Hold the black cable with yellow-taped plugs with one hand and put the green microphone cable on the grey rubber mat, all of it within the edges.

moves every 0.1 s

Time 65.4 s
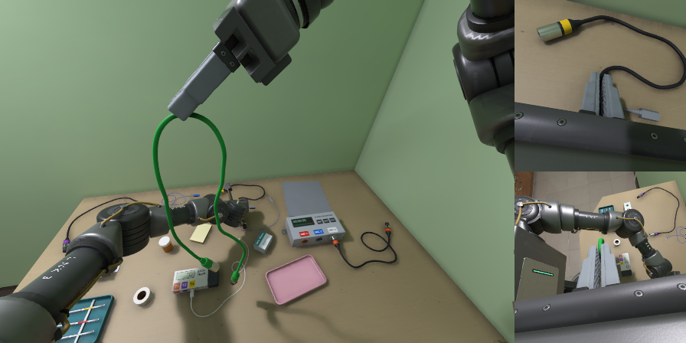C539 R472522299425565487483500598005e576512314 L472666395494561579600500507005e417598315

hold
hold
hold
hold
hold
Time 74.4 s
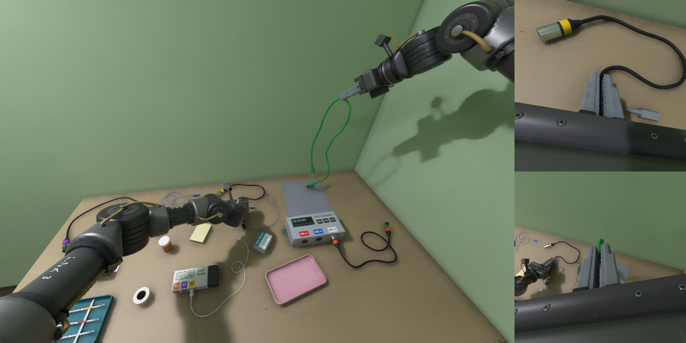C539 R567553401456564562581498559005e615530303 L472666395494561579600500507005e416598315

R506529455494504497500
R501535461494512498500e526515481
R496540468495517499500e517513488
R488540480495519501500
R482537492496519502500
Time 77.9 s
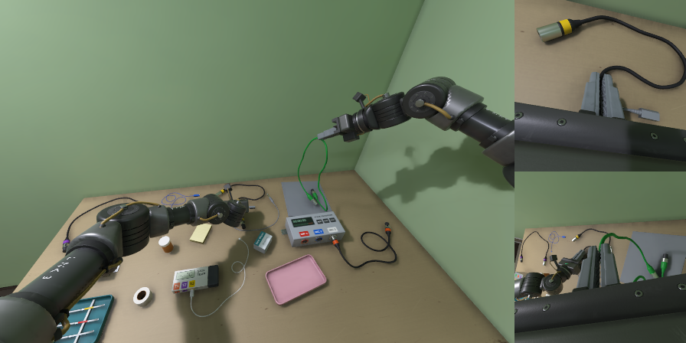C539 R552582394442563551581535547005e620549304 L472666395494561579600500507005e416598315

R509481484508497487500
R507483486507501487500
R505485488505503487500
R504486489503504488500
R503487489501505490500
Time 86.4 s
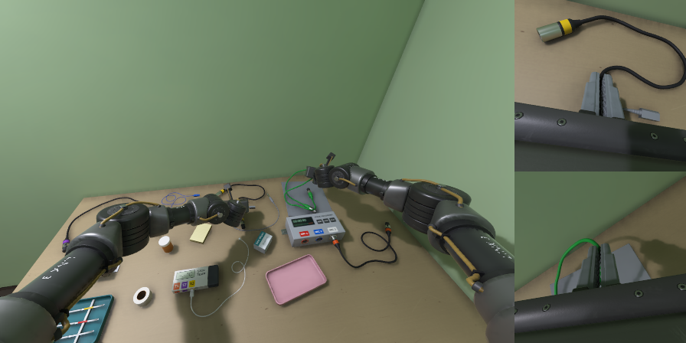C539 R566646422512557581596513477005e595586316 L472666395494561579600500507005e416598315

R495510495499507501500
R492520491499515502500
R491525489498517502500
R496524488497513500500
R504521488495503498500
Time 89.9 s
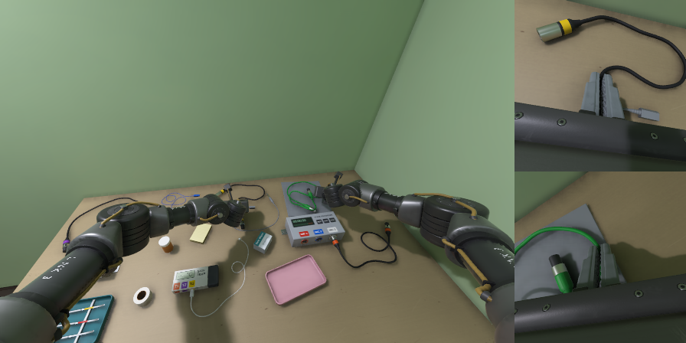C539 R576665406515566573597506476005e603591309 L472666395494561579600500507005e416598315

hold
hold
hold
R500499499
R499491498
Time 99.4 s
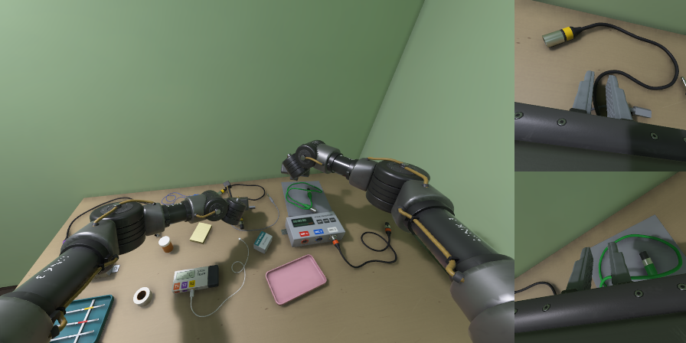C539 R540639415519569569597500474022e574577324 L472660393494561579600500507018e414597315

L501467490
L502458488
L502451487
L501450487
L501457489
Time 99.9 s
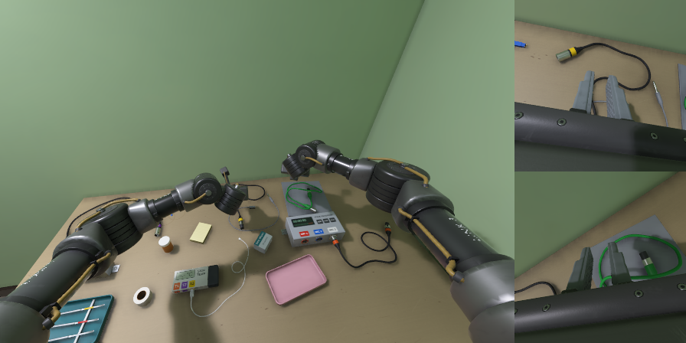C539 R540639415519569569597500474022e574577325 L473638386495561579600500507018e410598314

L501468492
L500481495
hold
hold
hold
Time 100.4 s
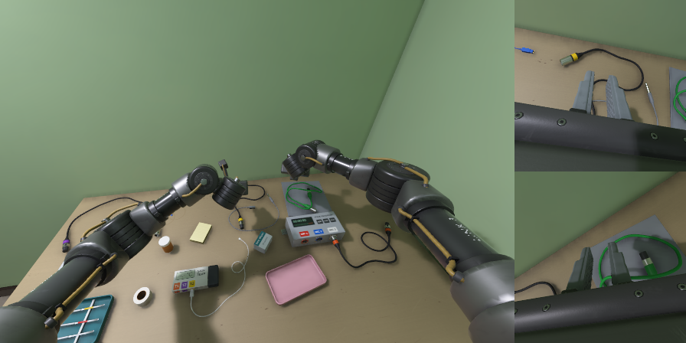C539 R540639415519569569597500474022e574577324 L473631385494561579600500507018e414603312

hold
hold
hold
hold
hold
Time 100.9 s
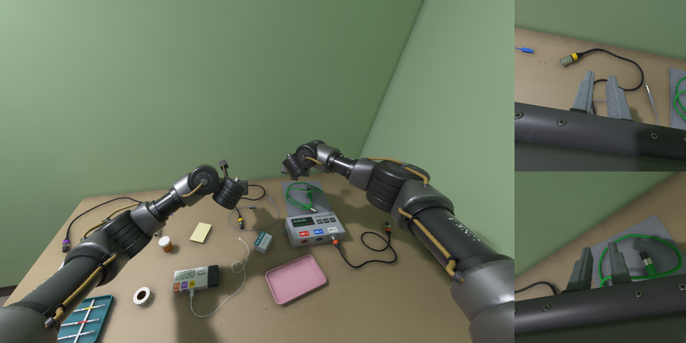C539 R540639415519569569597500474022e574577324 L473631385494561579600500507018e414603312

done
